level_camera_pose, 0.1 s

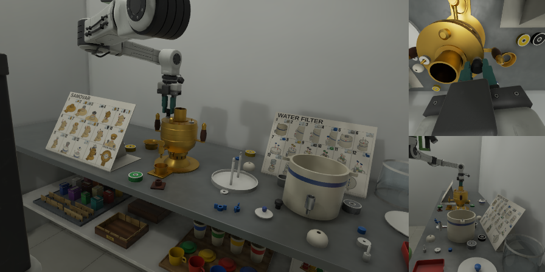R -141 226 1126, 0 100 0, -96 0 29, 26. Base. Camera 469, 2 28 96, 100 -9 0
R465557531500600500404500529026 B500500500

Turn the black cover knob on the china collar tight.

R465557532500600500405500531020
